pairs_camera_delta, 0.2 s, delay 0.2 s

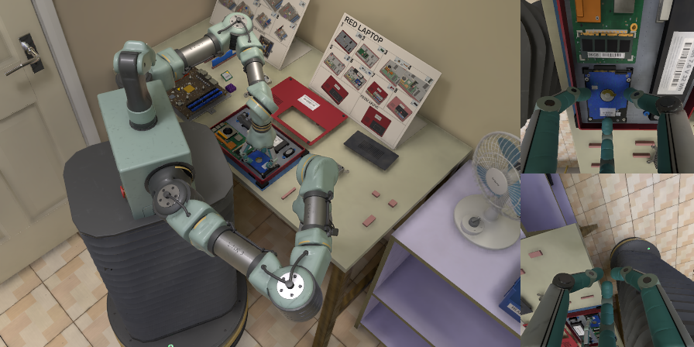R 125 144 1343, -1 61 79, -100 -2 1, 14, tips 0 -15 146, 13 7 146, -13 7 147. L 1 -51 1681, -2 61 79, 27 -76 59, 55, tips 0 36 147, 31 -18 146, -31 -18 146. Base. Camera 2136, 1 -61 -79

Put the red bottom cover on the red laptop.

R: position x=+0 y=+0 z=+0 rotation rx=-0.1 ry=+0.0 rz=+0.0 grip=+1 thumb thumb_x=+0 thumb_y=+0 thumb_z=+0 index index_x=+0 index_y=+0 index_z=+0 middle middle_x=+0 middle_y=+0 middle_z=+0 | L: position x=+5 y=-24 z=-3 rotation rx=+0.0 ry=+0.3 rz=+0.4 grip=+45 thumb thumb_x=+0 thumb_y=+25 thumb_z=+0 index index_x=+22 index_y=-13 index_z=+0 middle middle_x=-22 middle_y=-13 middle_z=+0 | base forward=+0 left=+0 turn_left=+0.0
